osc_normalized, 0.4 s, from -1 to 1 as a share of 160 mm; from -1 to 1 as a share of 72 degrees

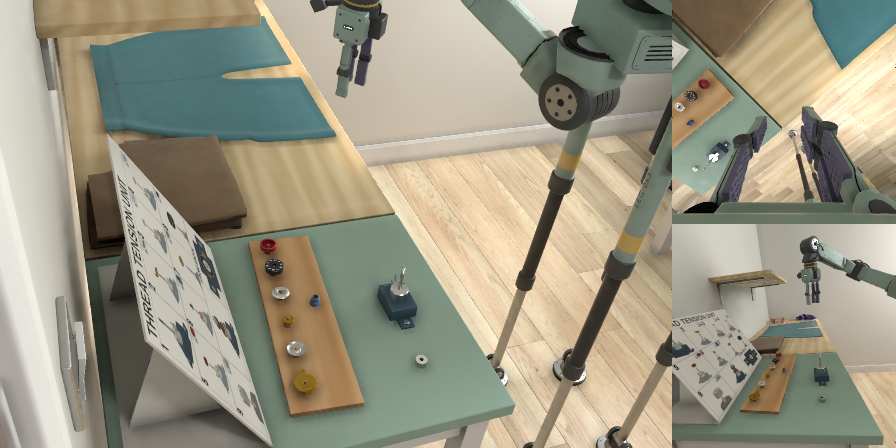R 653 -57 257, 2 -6 -100, -57 -82 4, 44. Camera 969 1082 885, -21 -75 -63, -98 20 9

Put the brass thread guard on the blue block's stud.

[0.125, 0.407, -0.116, 0.004, 0.012, 0.229, 0.26]
